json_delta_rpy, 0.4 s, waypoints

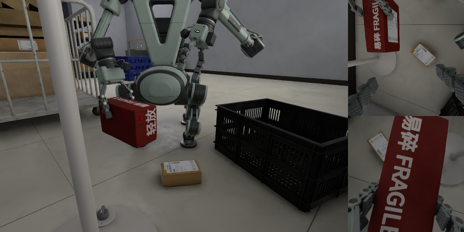R 489 -117 288, 21 26 -94, 79 -62 0, 89. L 469 121 415, 21 -33 -92, -85 41 -34, 116. Camera 1146 105 487, -95 -4 -31, -4 100 -1

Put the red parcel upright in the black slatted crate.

{"right": {"position": {"x": -25.6, "y": 64.7, "z": 45.4}, "rotation": {"roll": 0.8, "pitch": -0.4, "yaw": 20.9}, "grip": 0.69}, "left": {"position": {"x": 2.7, "y": -38.3, "z": 5.0}, "rotation": {"roll": -0.4, "pitch": 16.4, "yaw": 10.6}}}
